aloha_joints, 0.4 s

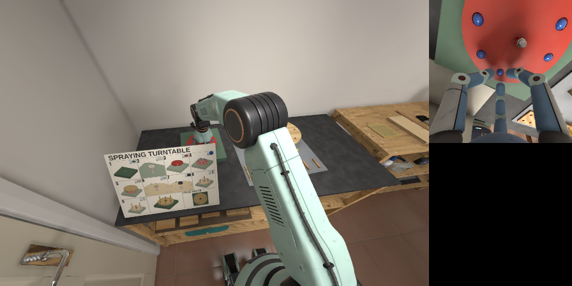R joints -18 42 76 -3 54 106, 562 184 79, 1 0 -100, 6 -100 0, 24, tips 0 -21 146, 17 10 147, -17 10 146. Torso joints 274. Base. Camera 51 199 692, 66 -10 -74, -14 -99 0
[-0.309, 0.739, 1.319, -0.055, 0.945, 1.851, 0.17, 0.000, -0.021, 0.146, 0.017, 0.010, 0.147, -0.017, 0.010, 0.146, 0.274, 0.000, 0.000, 0.000]

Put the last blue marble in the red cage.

[-0.196, 0.621, 1.521, -0.038, 0.858, 1.732, 0.18, 0.000, -0.021, 0.146, 0.017, 0.010, 0.147, -0.018, 0.010, 0.146, 0.274, 0.000, 0.000, 0.000]
